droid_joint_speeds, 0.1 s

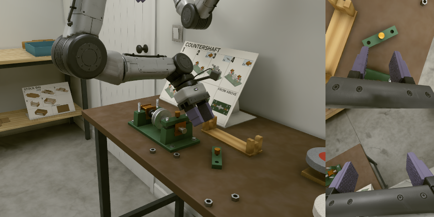R joints 35 1 8 94 48 -108 127, 593 -162 455, 25 72 -64, 94 -34 -1, 94. L joints -6 24 -83 107 36 -82 89, -67 21 111, -61 -11 -78, -18 98 0, 42. Torso joints 754. Base. Camera -651 594 437, 76 -55 -34, -58 -81 2

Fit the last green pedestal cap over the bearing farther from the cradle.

[0.00, 0.00, 0.00, 0.00, 0.00, 0.00, 0.00, 0.00, 0.21, -0.37, -0.45, -0.44, -0.01, -0.46, -0.60, 0.55, 0.000, 0.000, 0.000, 0.00]
